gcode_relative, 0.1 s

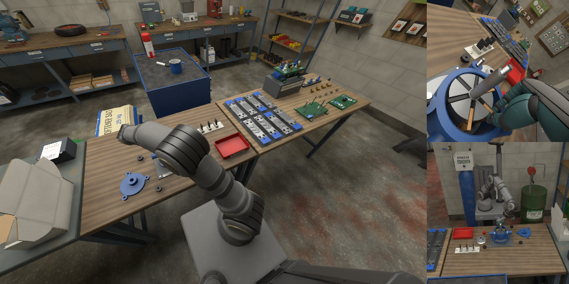R 449 135 100, 0 1 -100, -1 -100 -1, 0, tips 13 33 105, 14 46 106, 5 37 58. Base. Camera 8 125 659, 56 -28 -78, -45 -89 0

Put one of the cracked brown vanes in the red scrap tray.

G91 G1 X0.3 Y-0.6 Z6.6
